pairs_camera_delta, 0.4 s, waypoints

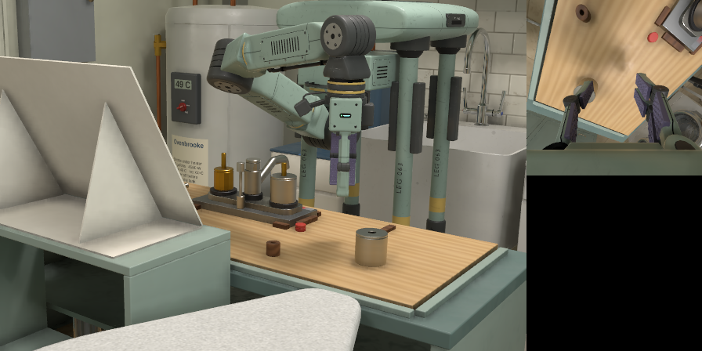R 136 10 1253, -1 97 23, 10 -23 97, 68. Camera 412, 2 -98 -22

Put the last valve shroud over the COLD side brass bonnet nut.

position x=+41 y=+51 z=-66 rotation rx=-0.7 ry=-0.3 rz=+0.2
